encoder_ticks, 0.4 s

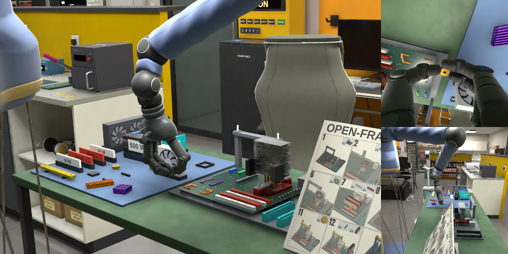R joints 84 55 -125 131 -65 -41 90, 492 -341 67, 19 -14 -97, 30 95 -8, 7, tips 0 -18 159, 15 2 157, -15 20 161. Torso joints 918. Base. Camera -961 -948 577, 91 34 -24, 34 -94 -4
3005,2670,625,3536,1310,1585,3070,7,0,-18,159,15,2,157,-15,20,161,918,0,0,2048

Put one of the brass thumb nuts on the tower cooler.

3022,2840,610,3536,1379,1586,2875,0,0,-11,155,15,3,157,-15,10,156,920,0,0,2048
